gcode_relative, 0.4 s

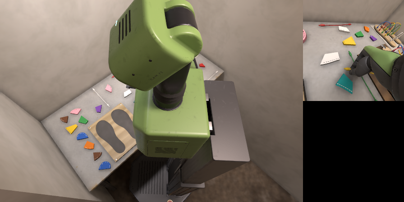R 179 -441 21, 15 17 -97, -12 -98 -19, 0, tips 15 38 125, 16 53 126, 7 44 68, -10 41 60. Base. Camera 81 219 1105, 1 -49 -87, -100 -4 1

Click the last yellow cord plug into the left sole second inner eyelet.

G91 G1 X-7.8 Y-3.3 Z15.6 A-2.6 B6.4 C-1.0 S0.0
